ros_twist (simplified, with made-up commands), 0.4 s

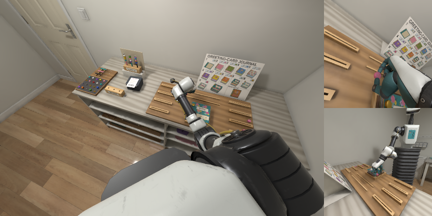R 486 -441 106, -2 -2 -100, 57 -82 1, 7, tips 17 31 106, 18 62 108, 6 44 65, -10 40 58, -21 41 52. Base. Head -25 55. Camera 58 -35 733, 52 -24 -82, -42 -91 0

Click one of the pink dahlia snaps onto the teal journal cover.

twist: {linear: {x: -0.244, y: 0.027, z: 0.051}, angular: {x: 0.00, y: -0.03, z: -0.47}}
gripper: {position: 0.000}
thumb: {thumb_x: 0.000, thumb_y: 0.000, thumb_z: 0.000}
index: {index_x: 0.000, index_y: 0.000, index_z: 0.000}
middle: {middle_x: 0.000, middle_y: 0.003, middle_z: -0.004}
ring: {ring_x: 0.000, ring_y: 0.000, ring_z: 0.000}
little: {little_x: -0.001, little_y: 0.002, little_z: -0.002}
cmd_vel: {linear: {x: 0.000, y: 0.000}, angular: {z: 0.000}}
head: {pan: 0.00, tilt: 0.00}
